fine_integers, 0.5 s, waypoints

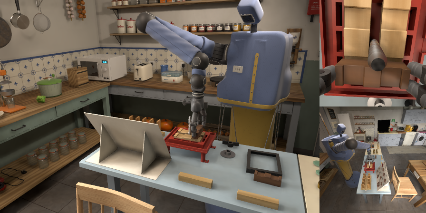R 604 -104 984, -1 1 -100, -98 -18 1, 104, tips 0 -64 177, 15 62 178, -15 62 178. Base. Camera 1665 417 1520, -76 -55 -33, -58 81 -3
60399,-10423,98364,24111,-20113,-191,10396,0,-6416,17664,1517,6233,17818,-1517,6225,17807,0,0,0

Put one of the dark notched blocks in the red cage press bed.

60324,-10653,97399,24113,-20136,-197,8899,0,-5215,17661,1517,5334,17817,-1517,5326,17807,2,7,3
